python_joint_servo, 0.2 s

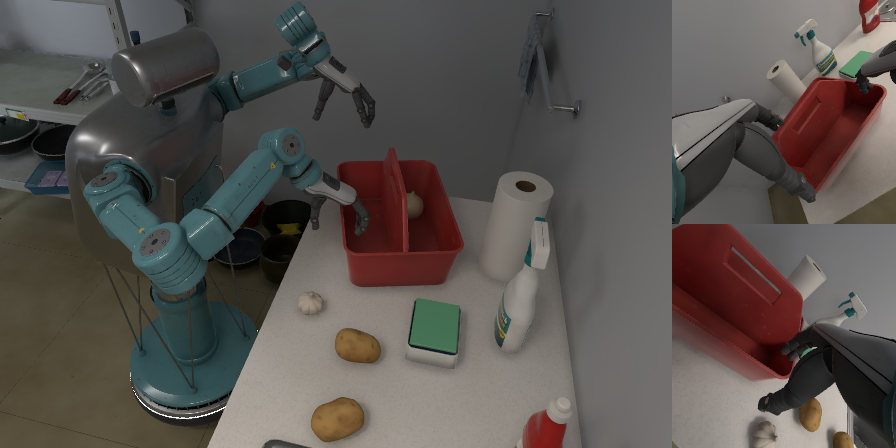R joints 113 42 -76 108 75 -87 55, 547 -152 158, 0 0 -100, 98 18 0, 74, tips 15 2 125, 21 91 125, 4 92 125. L joints 123 14 -59 89 72 -115 67, 507 53 295, 0 0 -100, -100 0 0, 96, tips 15 12 123, 21 -106 124, 4 -106 125. Torso joints 219. Camera 730 -941 840, -18 75 -64, 97 24 1
right.servo_j([1.981, 0.738, -1.328, 1.892, 1.302, -1.517, 0.964])
right.gripper.move(0.074)
right.move_thumb(0.015, 0.002, 0.125)
right.move_index(0.021, 0.091, 0.125)
right.move_middle(0.004, 0.092, 0.125)
left.servo_j([2.140, 0.252, -1.035, 1.560, 1.259, -2.012, 1.164])
left.gripper.move(0.096)
left.move_thumb(0.015, 0.012, 0.123)
left.move_index(0.021, -0.106, 0.124)
left.move_middle(0.004, -0.106, 0.125)
torso.move(0.219)

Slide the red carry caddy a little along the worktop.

right.servo_j([1.931, 0.760, -1.346, 1.936, 1.253, -1.484, 0.989])
right.move_thumb(0.015, 0.003, 0.124)
